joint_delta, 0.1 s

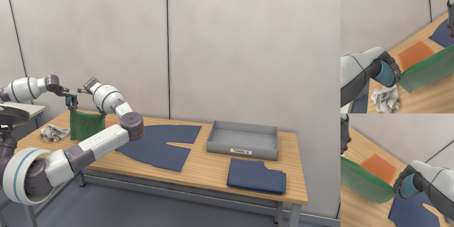R joints 141 39 -84 99 72 -84 58, 838 -107 1042, 0 0 -100, 100 2 0, 0, tips 23 53 152, 30 70 155, 6 63 153. L joints -34 138 89 100 74 -79 60, 837 129 1039, 1 -1 -100, -100 -1 0, 1, tips 21 -50 151, 30 -71 153, 6 -71 154. Torso joints 252. Base. Camera -722 -1092 1799, 87 29 -40, 31 -95 -2

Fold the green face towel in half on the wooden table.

R488511500527493499516500t500511496i500487495m500499500 L494488492527494505517499t502494498i500505498m500501500 T502 B500500500
